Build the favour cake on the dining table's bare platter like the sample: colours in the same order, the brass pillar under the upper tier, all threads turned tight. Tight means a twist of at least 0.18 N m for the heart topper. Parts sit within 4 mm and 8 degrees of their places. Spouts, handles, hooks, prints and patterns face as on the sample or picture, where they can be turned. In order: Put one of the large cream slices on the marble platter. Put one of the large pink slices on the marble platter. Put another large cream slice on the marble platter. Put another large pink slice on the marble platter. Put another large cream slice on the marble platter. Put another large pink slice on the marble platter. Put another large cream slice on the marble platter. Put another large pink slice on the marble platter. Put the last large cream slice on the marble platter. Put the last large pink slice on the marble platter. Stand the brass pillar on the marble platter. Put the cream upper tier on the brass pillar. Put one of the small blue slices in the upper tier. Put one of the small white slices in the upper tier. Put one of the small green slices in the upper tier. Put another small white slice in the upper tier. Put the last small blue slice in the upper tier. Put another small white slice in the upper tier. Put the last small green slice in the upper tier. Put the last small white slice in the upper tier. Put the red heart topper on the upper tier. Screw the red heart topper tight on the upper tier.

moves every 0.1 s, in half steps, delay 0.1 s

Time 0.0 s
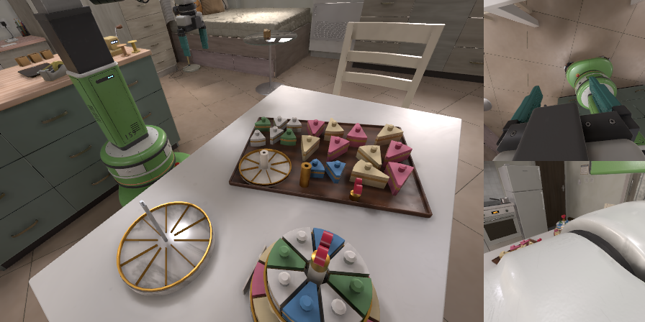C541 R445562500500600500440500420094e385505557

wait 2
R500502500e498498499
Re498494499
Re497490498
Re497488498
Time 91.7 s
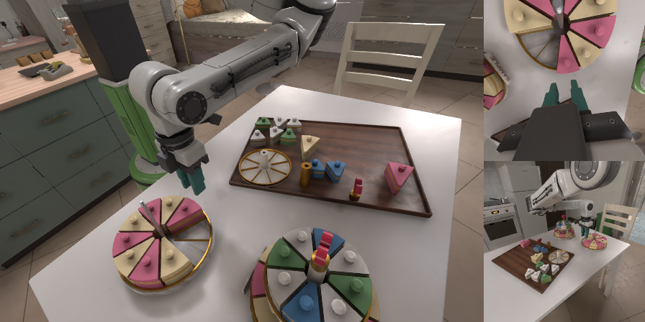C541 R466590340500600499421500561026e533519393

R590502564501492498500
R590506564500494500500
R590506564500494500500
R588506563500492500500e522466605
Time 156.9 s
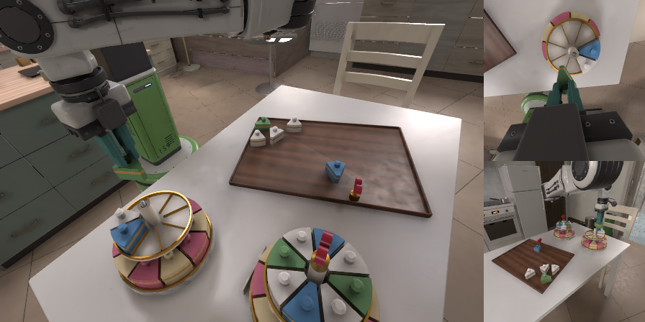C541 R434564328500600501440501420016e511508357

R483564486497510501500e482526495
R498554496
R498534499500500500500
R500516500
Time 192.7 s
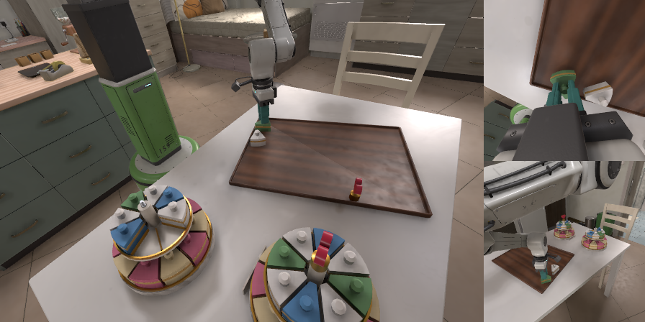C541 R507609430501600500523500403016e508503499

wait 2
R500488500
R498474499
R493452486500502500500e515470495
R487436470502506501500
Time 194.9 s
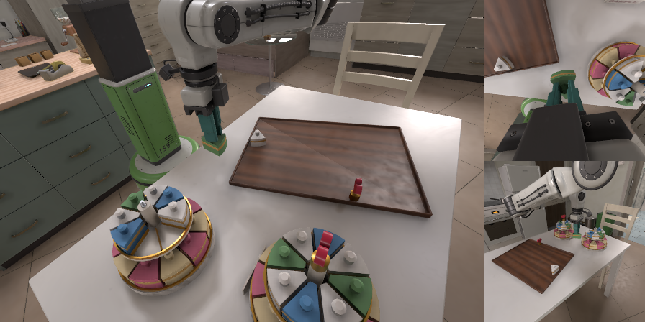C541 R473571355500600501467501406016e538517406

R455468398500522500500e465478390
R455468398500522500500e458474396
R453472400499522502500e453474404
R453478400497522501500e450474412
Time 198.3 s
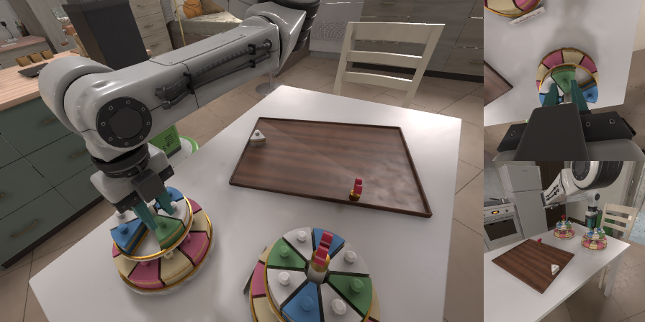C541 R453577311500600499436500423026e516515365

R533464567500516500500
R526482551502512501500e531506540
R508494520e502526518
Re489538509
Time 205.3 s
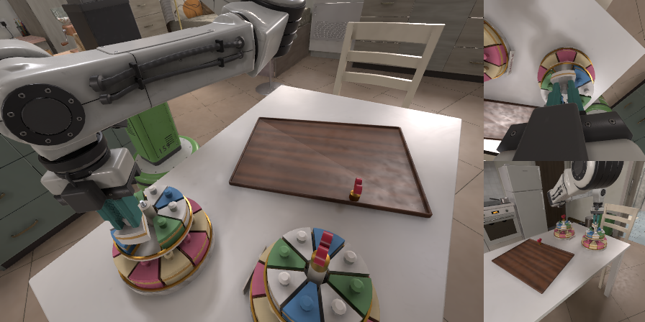C541 R443575305500600500400500490016e507517358

hold
hold
R500510500
R500520500
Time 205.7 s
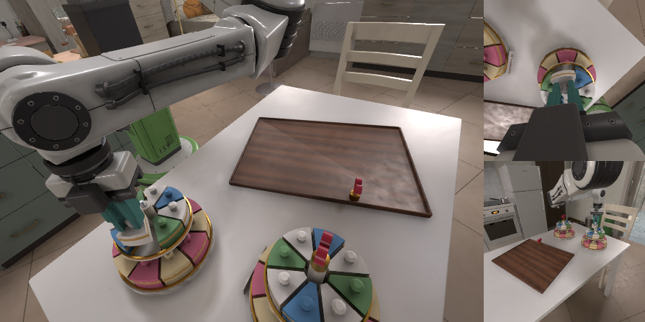C541 R443576305500600500400500490016e507517358

R500530500
R500534500
R501532503
R501524503
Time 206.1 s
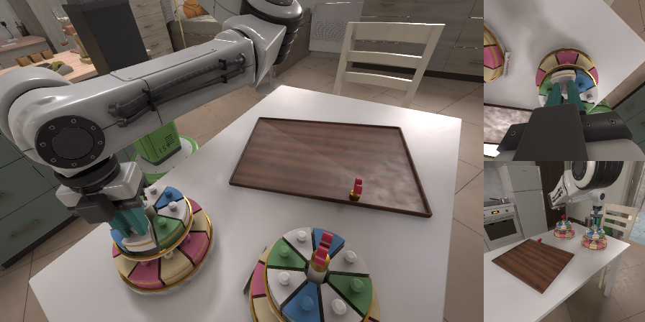C541 R443582304500600500400500490016e506520359

R500516500
R498508499500500500510
hold
hold
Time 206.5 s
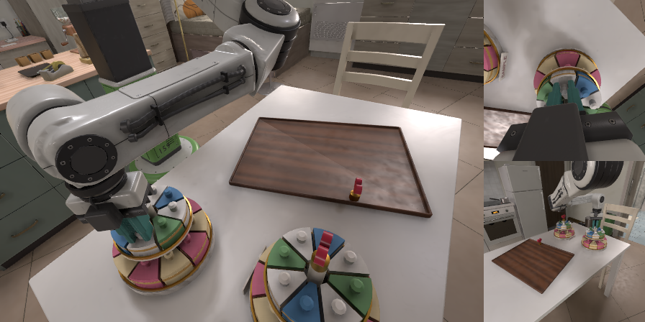C541 R443586305500600500400500490016e505522359

hold
hold
hold
R500490500
R502476501e506482494
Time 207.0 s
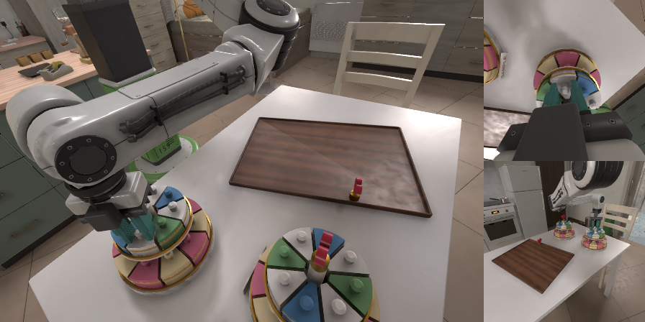C541 R443585305500600500400500490026e505522359

R503454502
R512440503500502500500
R543442514500506500500
R574460525500508500506
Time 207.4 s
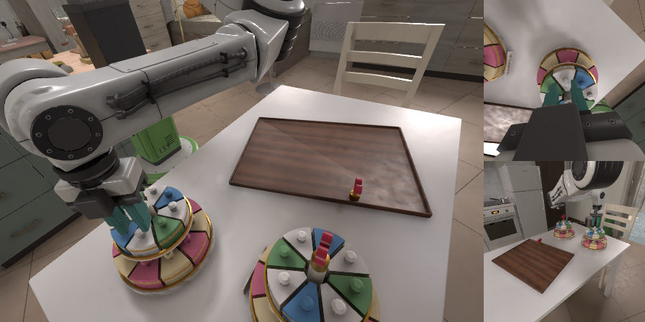C541 R445575305500600500400500492026e510516360

R594484531500510500500e567484558
R598504533500512500500
R601516533503512499500
R601522533503510499500
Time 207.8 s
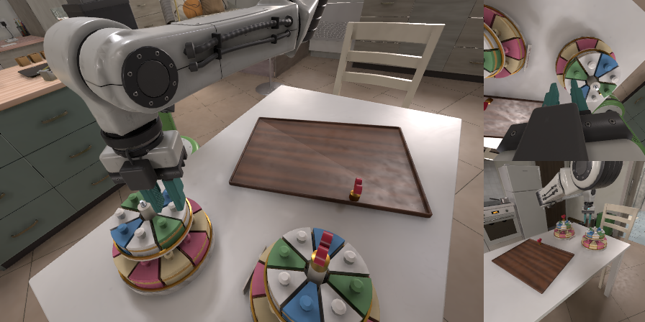C541 R465573312500600499400500499032e524515374

R599524534500510500500
R599524534500512500500e544496575
R601522533500512500500
R601522533500510500500
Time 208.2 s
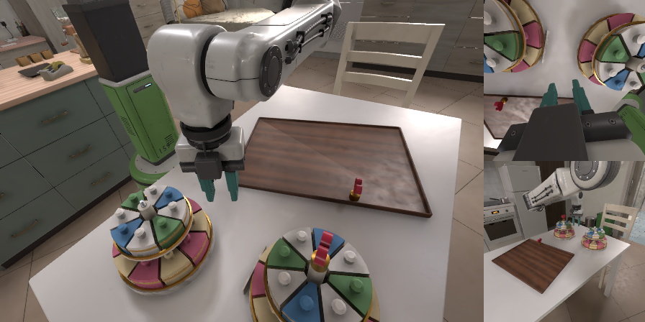C541 R484577318500600500400500506032e531515386

R599524534500510500500
R598524533501512498500
R599522532501512498500e521492559
R599522532498512499500e517490557
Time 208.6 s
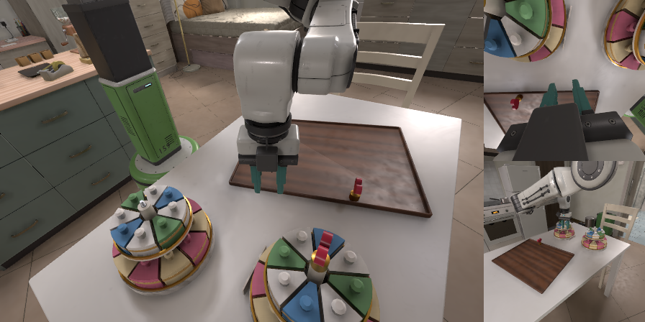C541 R508583326500600500401500516032e538515404

R601524533500510500500e514494555
R599524534500510500500e510498547
R598524533500512500500
R598522533498512499500
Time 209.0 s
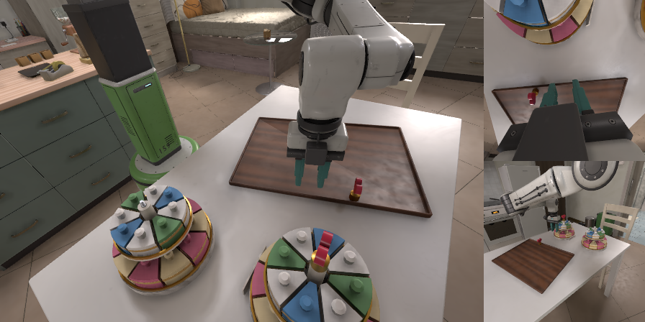C541 R527588332500600500403500523032e540514412

R599524532498510499500
R596526532501510498500
R583528526501510498500e500502512
R567528522500508500500e499502504
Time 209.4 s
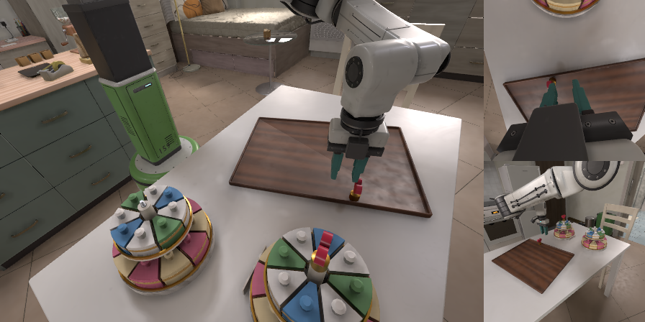C541 R550594340500600500405500532032e540516419

R543524514
R523518508498502499500
R508510503
R503504502501500498500
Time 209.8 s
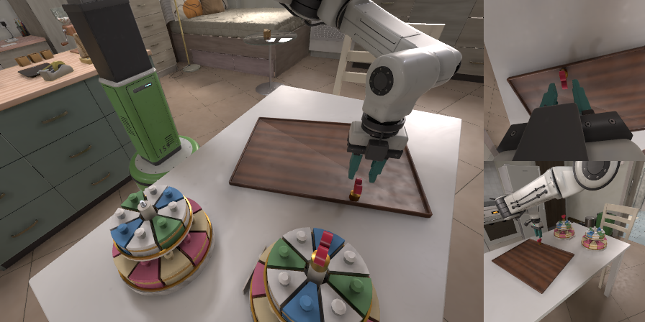C541 R558598342499600500406500535032e540517420

R500500500
hold
R498502499
R498518499
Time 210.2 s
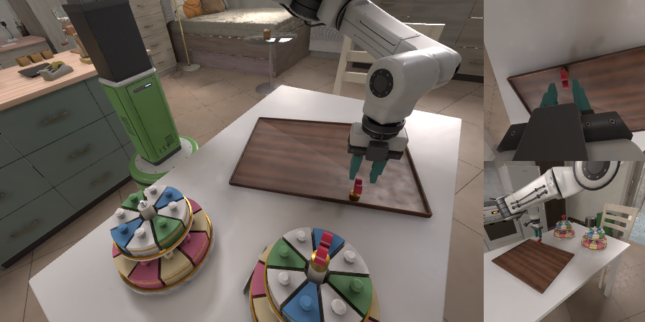C541 R558599343500600500406500535032e540517419

R498536499
R498546499
R500546500
R499534502
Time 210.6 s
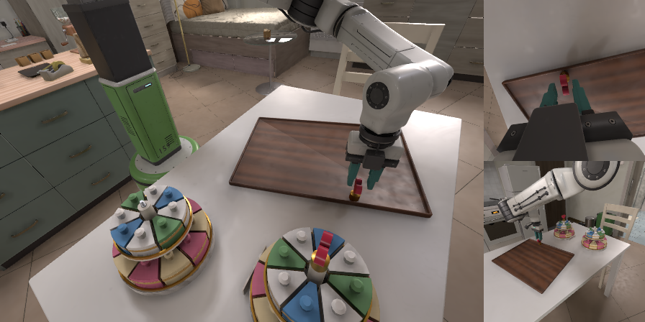C541 R558607342500600500406500535032e538522417

R500518500
R500506500
hold
hold
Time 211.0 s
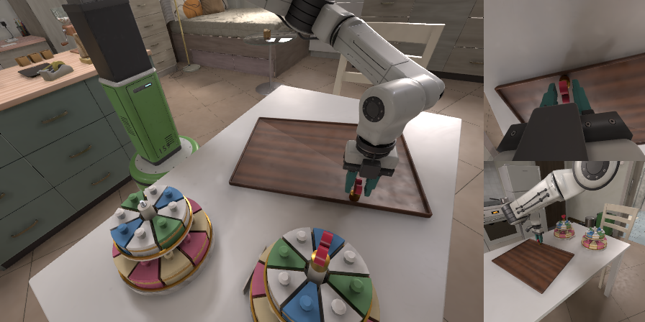C541 R558610342500600500406500535032e537523417

R500500500500500500468
hold
hold
hold
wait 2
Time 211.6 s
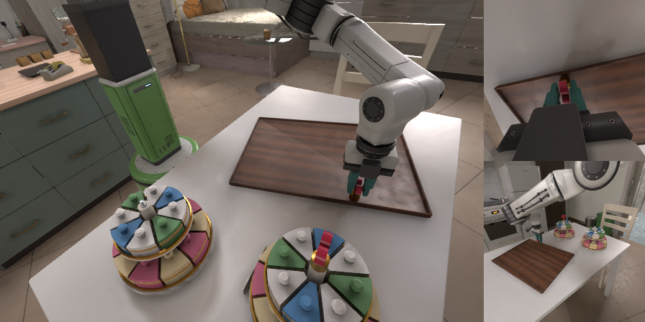C541 R558611342500600500406500535019e537523417

hold
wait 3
R496488499
R491476499
R474460495e511476509
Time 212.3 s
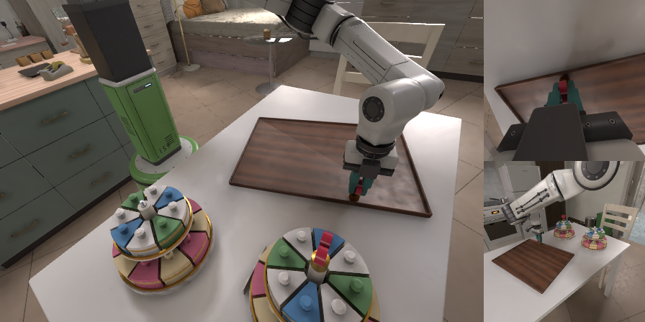C541 R558610342500600500406500535016e537523417

R452450490500502500500
R426446485
R409450481499502502500
R400454477
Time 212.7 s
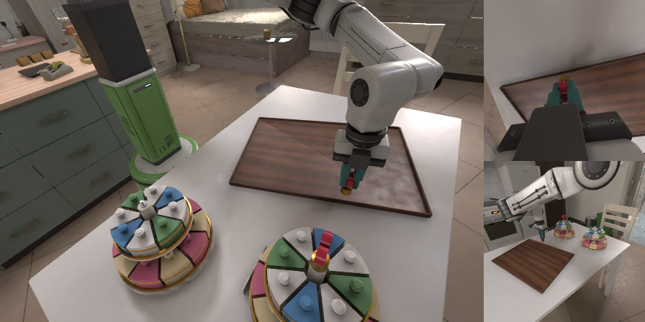C541 R548600340501600500406501535016e539518419

R397460478502502501500e504486476
R396464477502504501500e502486468
R396464477e499492466
R396464477e496496459
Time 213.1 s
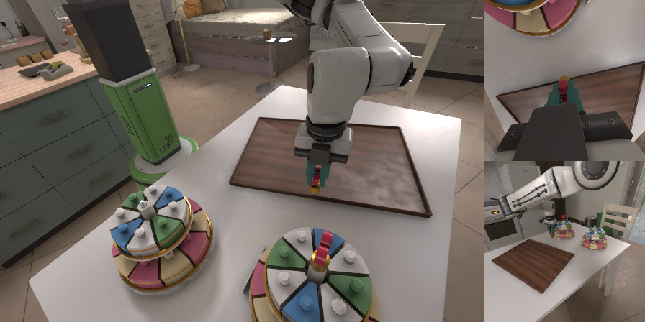C541 R527592336500600500407500537016e540516415

R396464477500502500500e493496452
R396464479500504500500e489496445
R396464479e486496441
R397464478e482498436
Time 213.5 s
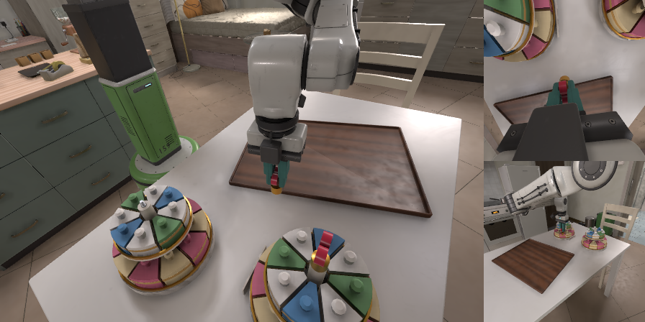C541 R505584331501600500408501539016e538515405

R396464477502502501500e478494428
R396464477502504501500
R396464477
R396466479499502502500
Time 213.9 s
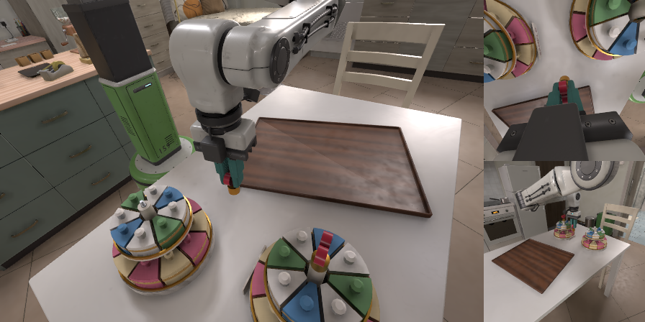C541 R480576325500600500409500540016e532513386

R394466478499502502500
R397466478500502500500
R397468478500502500500e444486418
R406476479500502500500
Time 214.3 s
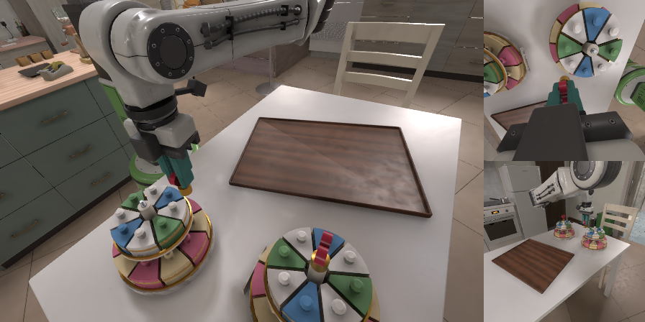C541 R460569321500600500409500541016e524513374

R420486483500502500500
R447500489
R471508493
R488508497
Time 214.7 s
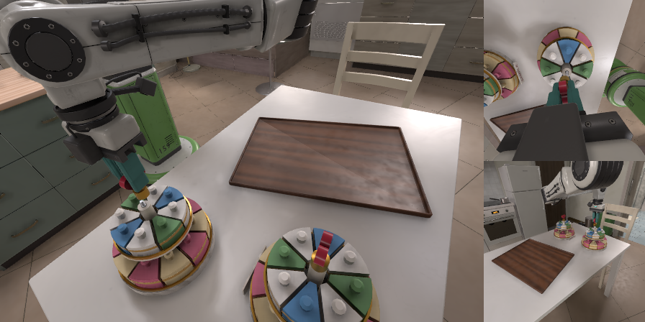C541 R444566318500600500410500543016e514512361

hold
hold
R502498501500502500500
hold
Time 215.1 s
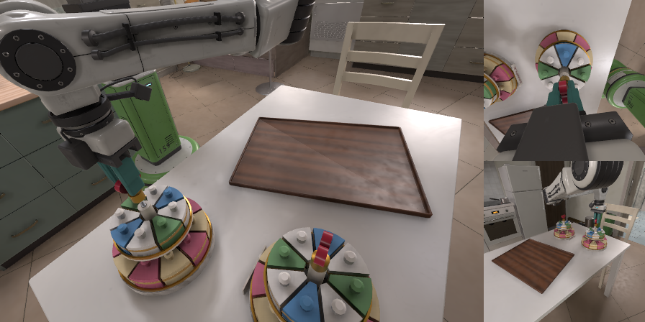C541 R442568317500600500409500543016e512513360

hold
R499500502
hold
R499500502
R499500502
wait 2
R500504500500498500500
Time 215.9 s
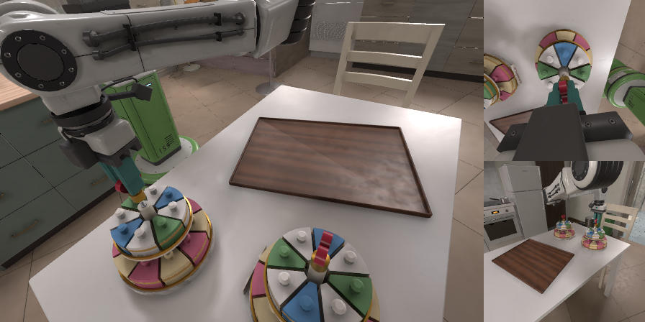C541 R442568318500600500410500543016e512513360

R500510500
R501512498
R501512498
R500510500
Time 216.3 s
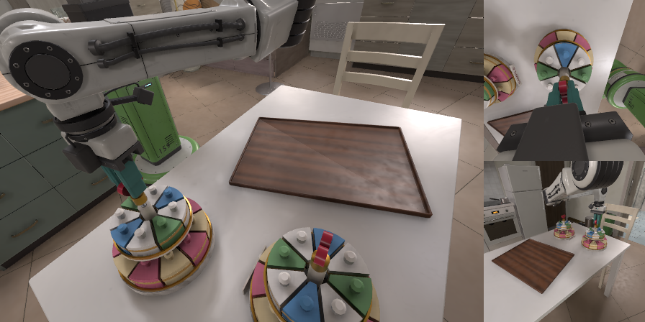C541 R442570318500600500409500543016e512514361

R500510500
R500508500
R500506500
hold
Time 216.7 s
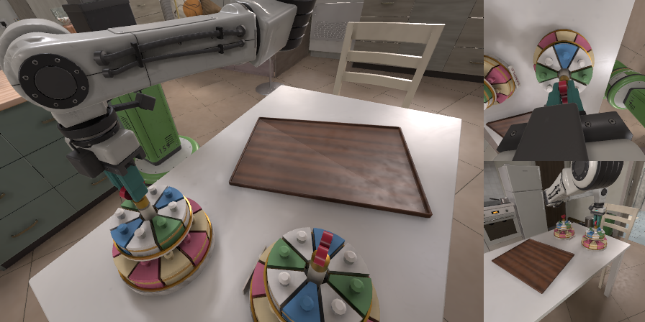C541 R442572317500600500410500543016e512515361

hold
R500502500500540500500
R500502500500582500500e504474493
R500502500500602500500
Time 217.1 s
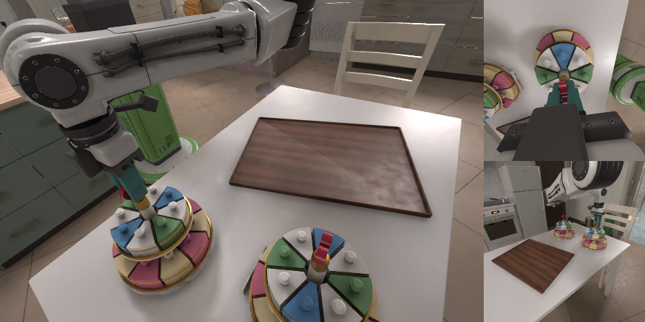C541 R442572317500600500425500566016e512513361

R502502501500604500500
R502502501500604500500e504476493
R501502498500604500500
R501502498500604500500e503478495
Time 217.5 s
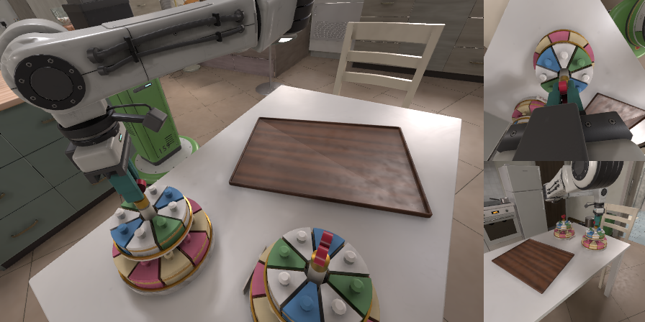C541 R442572318500600500481500598016e513509359

R501502498499602502500
R501502498500602500500e503476495
R501502498500604500500
R501502498499604502500
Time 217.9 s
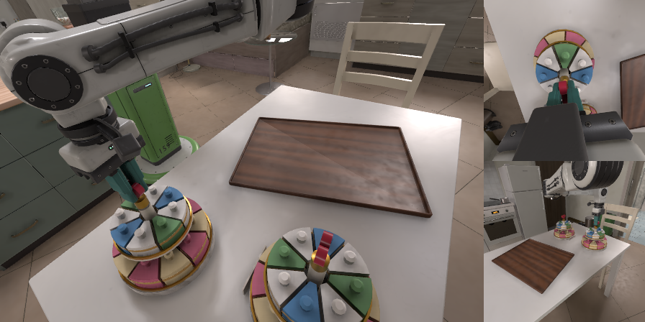C541 R442572318500600500553500585016e513504358

R501502498500604500500e502480497
R501502498500604500500
R501502498500604500500
R501502498500604500500e501480496
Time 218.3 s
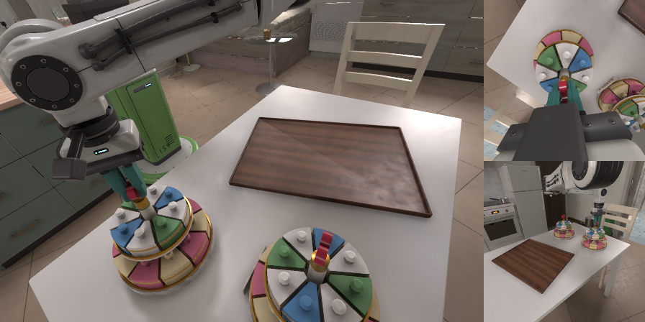C541 R442572318500600500599500517016e513499357

R501502498500604500540
R501502498500604500540
R501502498500596500540
R501502498500562500540e498488496
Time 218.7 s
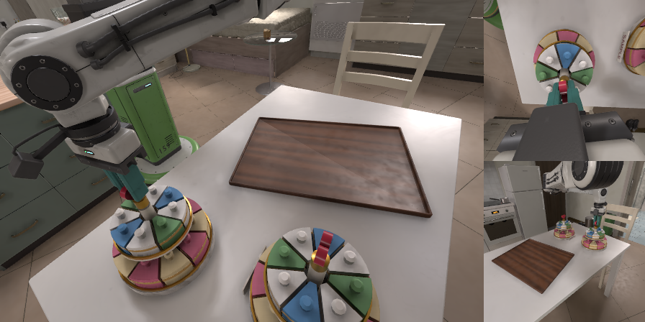C541 R442572318500600500588500453016e513497356

R501502498500524500540
R499500502500504500534
hold
hold
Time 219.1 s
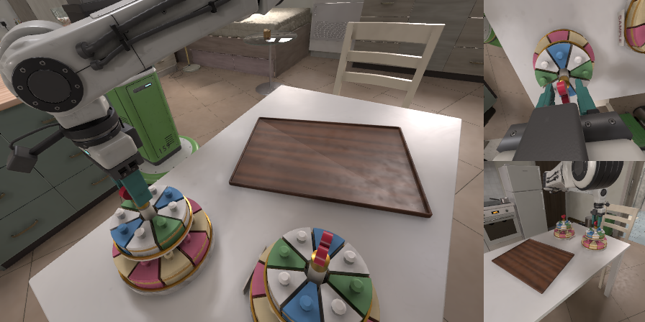C541 R442572318500600500578500438051e513495356

hold
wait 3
R501498498
hold
hold
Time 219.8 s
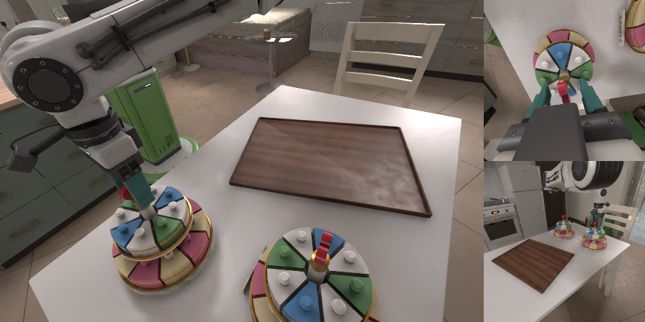C541 R442572317500600500578500438058e513495356

hold
R500500500500458500500
R500500500500414500500
R499500502500394500500e501512503
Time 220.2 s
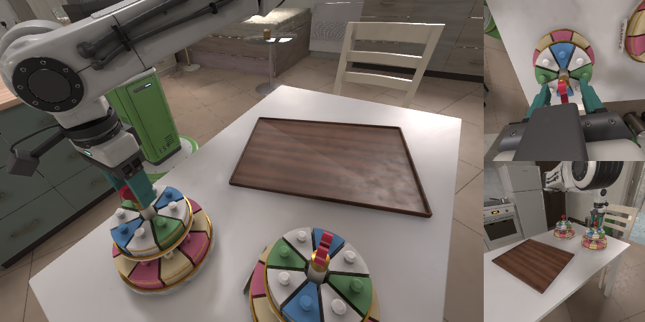C541 R442572317500600500593500464058e513497356

R498498499500392500500
R500500500500394500500
R500500500500394500500
R500498500500392500500e499516504
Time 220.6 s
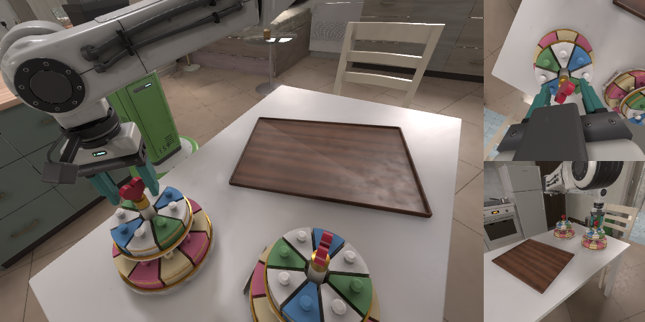C541 R442572317500600500595500531058e513500357

R499500502500392500500
R500500500500392500500e499518504
R500500500500394500500
R500498500500394500500e499516504
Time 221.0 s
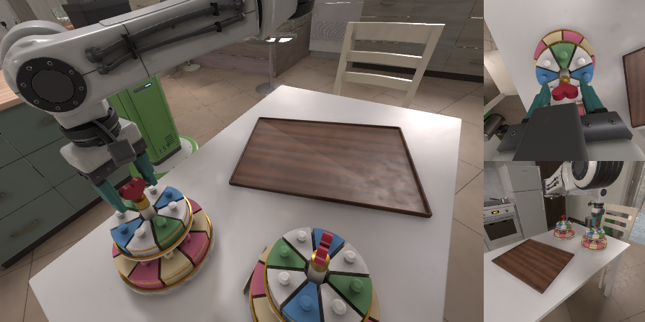C541 R442572317500600500536500593058e513505359

R499500502500394500500
R499500502500392500500
R500500500500392500460e497524505
R500498500500394500460
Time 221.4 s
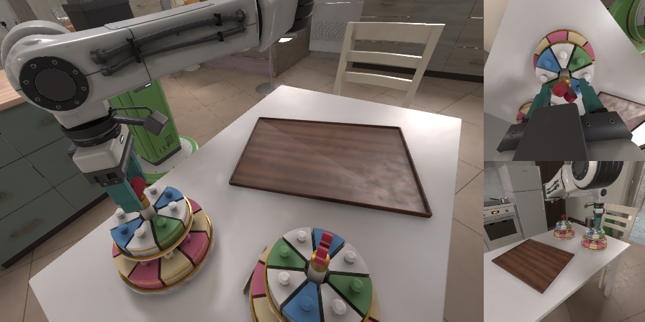C541 R442572318500600500468500595058e513508360

R500500500500400500460
R499500502500436500460
R500500500501476498460
R500500500500496500463
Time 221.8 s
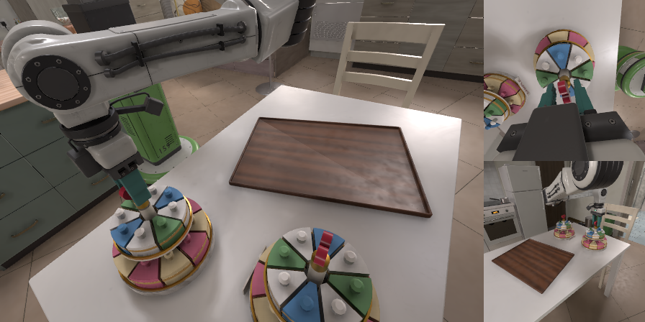C541 R442572318500600500422500562032e513513361

hold
hold
hold
R500498500500544500500e502480494
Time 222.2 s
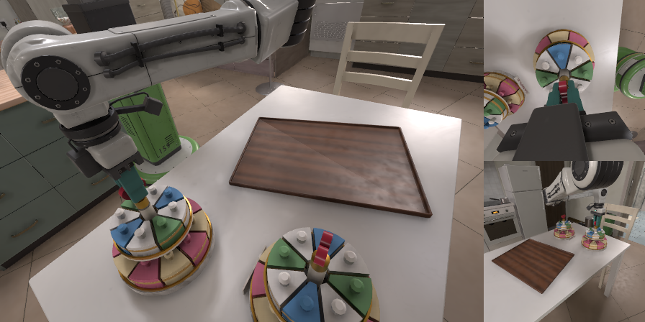C541 R442572318500600500422500562016e513514361

R500498500500588500500
R500500500500606500500
R501500498500608500500e501472491
R501498498500608500500
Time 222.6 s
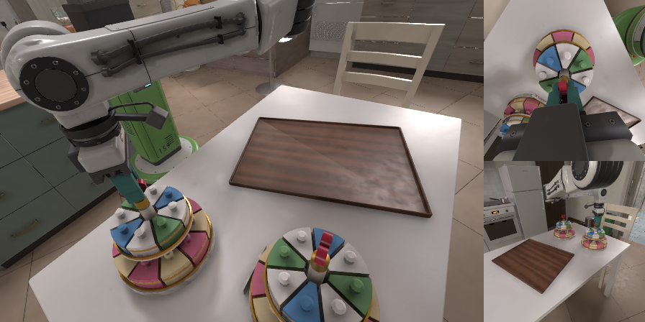C541 R442572318500600500470500596016e513510360

R501498498500606500500
R500498500500606500500e500478493
R500498500500608500500
R500498500500608500500e500476493
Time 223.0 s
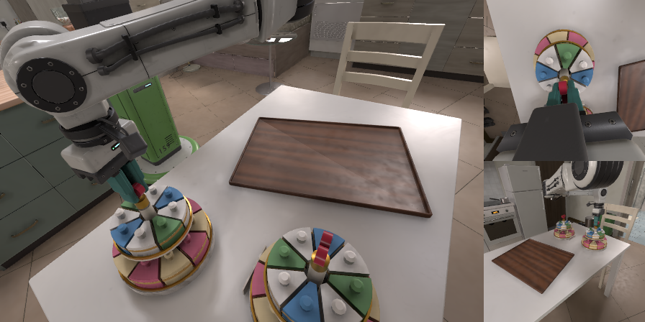C541 R442572318500600500547500588016e513504358

R501498498500608500500
R501498498500606500500e499480494
R501498498500606500500
R500498500500608500500e501480496
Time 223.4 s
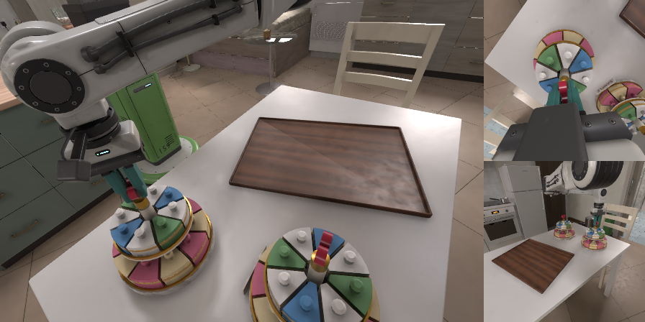C541 R442573318500600500598500520016e513499357

R500498500500608500540
R500498500500608500540e501480496
R500498500499600502540
R501498498500564500540
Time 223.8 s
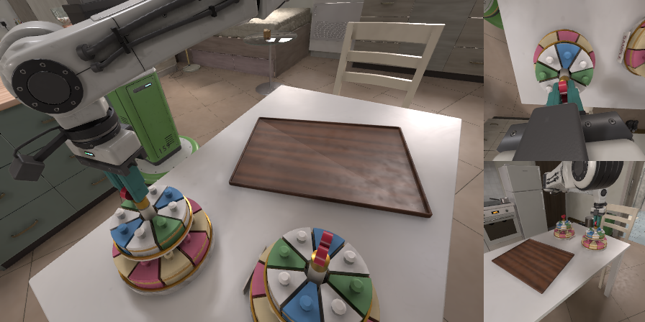C541 R442572317500600500589500453019e513497356

R500500500500524500534
hold
hold
hold
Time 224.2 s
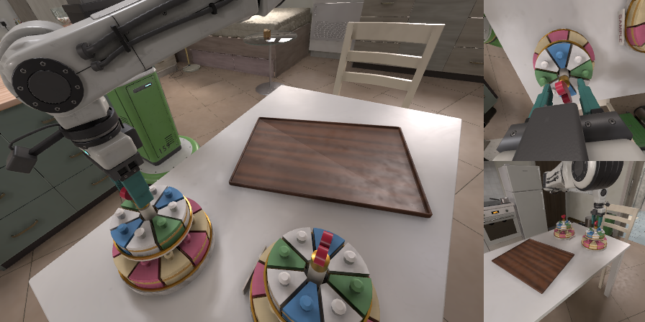C541 R442572317500600500578500437055e513496356

hold
R500500500500456500500
R500500500500412500500e501508503
R500500500500394500500
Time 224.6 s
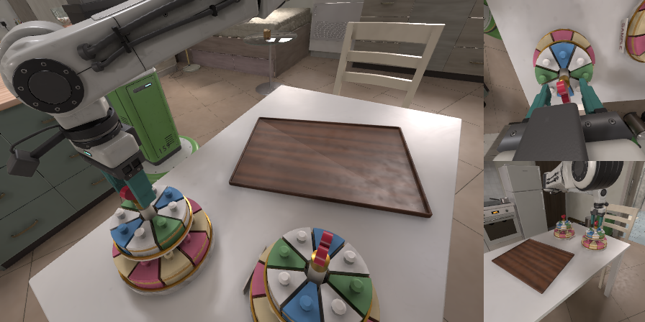C541 R442573317500600500590500455058e513496356

R500498500500394500500
R499500502500394500500e501514503
R499498502500392500500
R500498500500392500500
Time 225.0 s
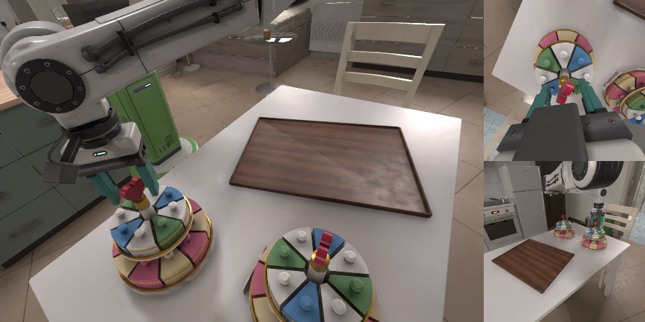C541 R442572318500600500591500541058e513500357

R500500500500394500500e499518504
R502500501501394498500
R500498500500392500500
R500500500500392500500e499518504
